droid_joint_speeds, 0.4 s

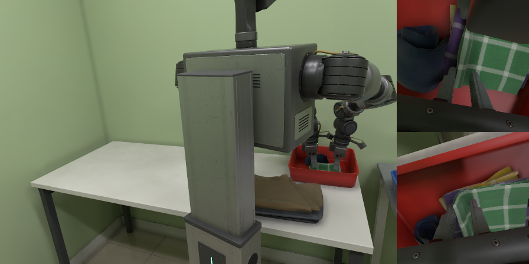R joints 77 8 -113 53 -54 6 33, 620 -121 44, 5 13 -99, -96 -28 -9, 24. L joints 77 -11 -122 48 -50 6 82, 594 -31 43, 12 -12 -98, -96 -27 -8, 24. Torso joints 828. Base. Camera -679 -453 636, 70 65 -30, 66 -75 -8

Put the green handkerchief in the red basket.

[0.01, 0.08, 0.04, 0.15, 0.13, -0.17, 0.01, 0.78, 0.03, 0.02, -0.01, 0.10, 0.02, -0.20, 0.04, 0.78, 0.000, 0.000, 0.000, 0.000]
